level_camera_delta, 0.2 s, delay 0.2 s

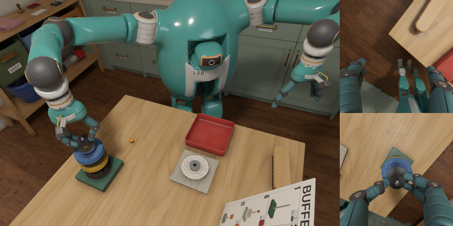R -295 503 416, 1 100 1, -98 1 -19, 26, tips 0 -22 145, 12 22 146, -12 21 146. L 380 540 569, 0 100 0, -98 0 -22, 126, tips 0 75 145, 12 -74 147, -12 -74 147. Base. Camera 690, -6 71 71, 100 8 0

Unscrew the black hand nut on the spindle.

R500499500499390499485t500511496i500491497m500493498 L500500500 B500500500
